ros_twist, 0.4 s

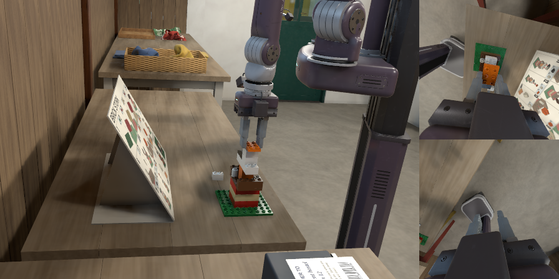R 285 -362 323, 1 0 -100, -33 -94 0, 37. L 231 384 183, 0 0 -100, 92 39 0, 31. Base. Camera 142 1306 525, 19 -92 -35, -97 -23 7

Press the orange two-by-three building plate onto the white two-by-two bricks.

right_twist: {linear: {x: -0.002, y: -0.001, z: 0.000}, angular: {x: 0.00, y: 0.00, z: 0.00}}
right_gripper: {position: 0.037}
left_twist: {linear: {x: 0.001, y: -0.003, z: -0.025}, angular: {x: 0.00, y: 0.00, z: 0.00}}
left_gripper: {position: 0.000}
cmd_vel: {linear: {x: 0.000, y: 0.000}, angular: {z: 0.000}}
